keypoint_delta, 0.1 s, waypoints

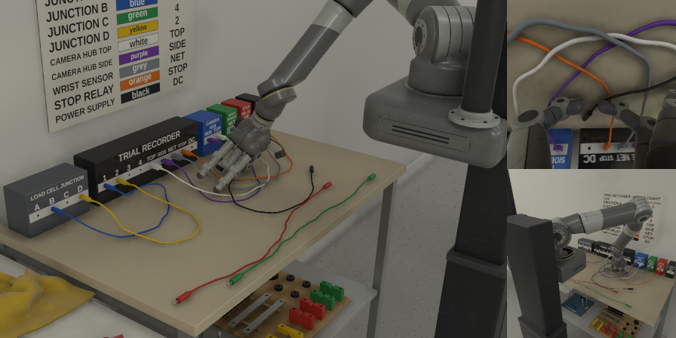R -31 751 1709, -38 91 19, -55 -6 -83, 20, tips 0 -23 158, 30 125 157, 0 20 160, -30 125 157. Base. Camera 761, 1 40 92, 100 -3 0

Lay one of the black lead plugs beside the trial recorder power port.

R472496500525501517503500524t500500500i500499500m500501501r500499500 B500500500
